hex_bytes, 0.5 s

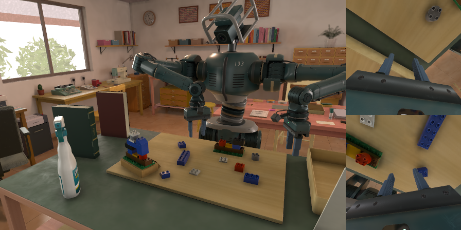R 101 386 957, 0 100 0, -96 0 -28, 50. L 445 388 777, 0 100 0, 9 0 100, 50. Base. Camera 474, -1 29 96, 100 3 0

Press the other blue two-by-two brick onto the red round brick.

65DACB9347FA7FB82E8B18008008008008008008C5800800800
